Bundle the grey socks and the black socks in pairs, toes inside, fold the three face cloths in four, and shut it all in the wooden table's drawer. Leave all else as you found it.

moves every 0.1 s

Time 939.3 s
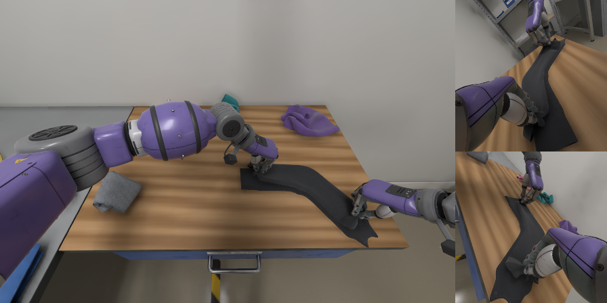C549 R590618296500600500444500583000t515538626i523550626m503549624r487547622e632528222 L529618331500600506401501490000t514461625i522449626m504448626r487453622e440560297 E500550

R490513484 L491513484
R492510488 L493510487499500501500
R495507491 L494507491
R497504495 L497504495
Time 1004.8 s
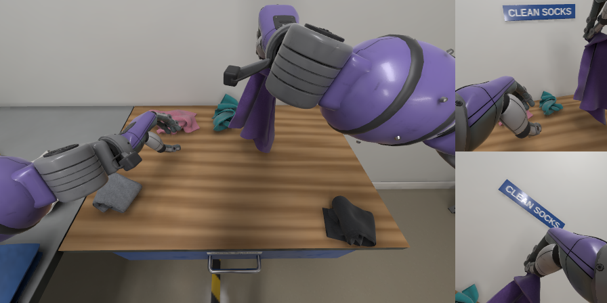C549 R523542355502571571502429571000t515543625i521550626m503553626r488544620e594545292 L472584332550576542516539409036t515479624i521428625m504427625r487427622e387557250 E500550

R499500500500505500500 L511497499501487489500
L513497499502488490500
L514498500502488490500
L516497501501488489500
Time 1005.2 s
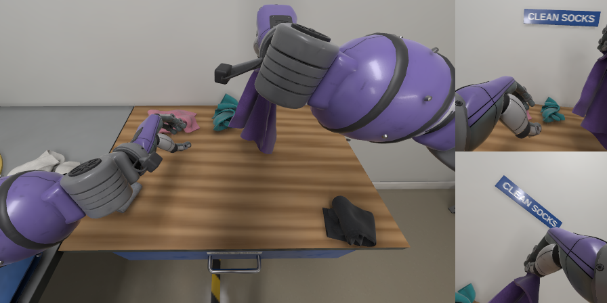C549 R523542355505571570505429571000t515543625i521550625m503553626r488544620e592545293 L478582332553566553539537416036t515479624i521428625m504427625r487427622e394569253 E500550

L516497502501488489500
L517498502501487490500e530529513
L519498502501487490500
L520497503502488490500
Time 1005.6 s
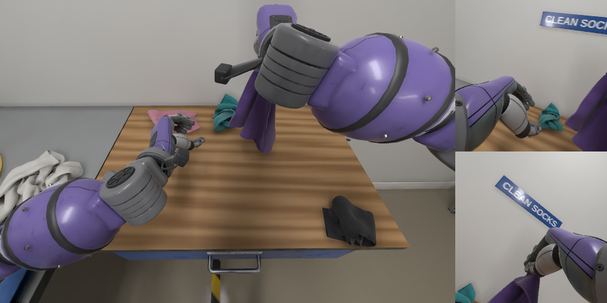C549 R523542355505571570505429571000t515543625i521550625m503553626r488544620e592545293 L485580334552557564559530425036t515479624i521428625m504427625r487427622e407582258 E500550

L520498504502488490500
L519498504501489490500
L518498503501490491500
L514498502501492494500e528511508
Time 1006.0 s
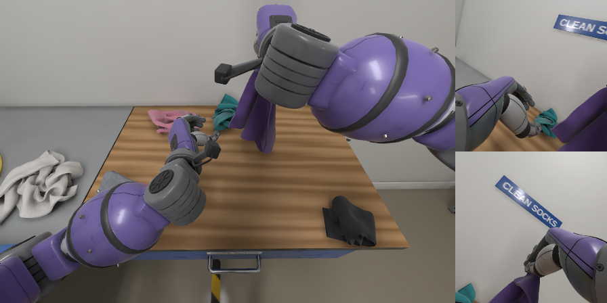C549 R523542355505571570505429571000t515543625i521550625m503553626r488544620e592545293 L493579336548548574575521437036t515479624i521428625m504427625r487427622e424592261 E500550

L510499502500494496500
L505499501500497497500
hold
R500500500 L500500500
